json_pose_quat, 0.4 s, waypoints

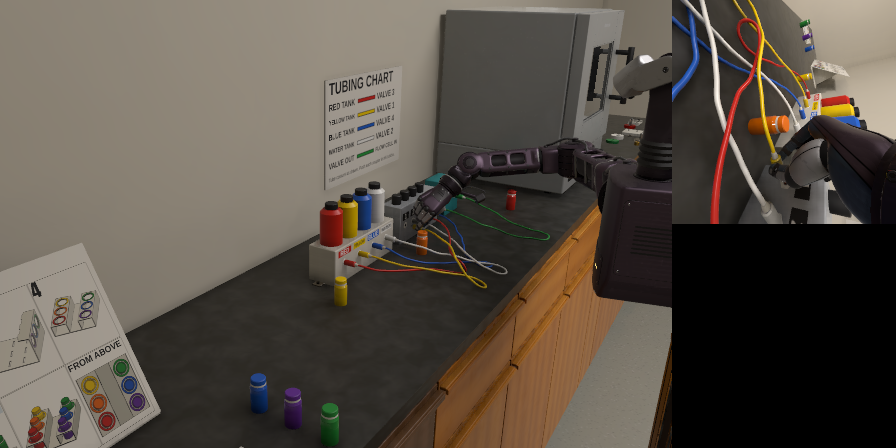R 532 -353 58, 51 -11 -85, 26 96 3, 1, tips 15 30 104, 13 50 106, 6 38 53, -8 36 47, -18 35 43. Base. Camera 231 1223 653, 30 -89 -35, -95 -33 1
{"arm": {"position": [0.532, -0.353, 0.058], "rotation": [0.271, 0.131, 0.953, -0.021], "gripper": 0.001, "thumb": [0.015, 0.030, 0.104], "index": [0.013, 0.050, 0.106], "middle": [0.006, 0.038, 0.053], "ring": [-0.008, 0.036, 0.047], "little": [-0.018, 0.035, 0.043]}, "base": [0.000, 0.000, 0.000]}

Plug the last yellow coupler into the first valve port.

{"arm": {"position": [0.538, -0.355, 0.057], "rotation": [0.274, 0.102, 0.956, -0.010], "gripper": 0.000, "thumb": [0.014, 0.046, 0.098], "index": [0.016, 0.032, 0.099], "middle": [0.006, 0.037, 0.053], "ring": [-0.008, 0.035, 0.047]}}
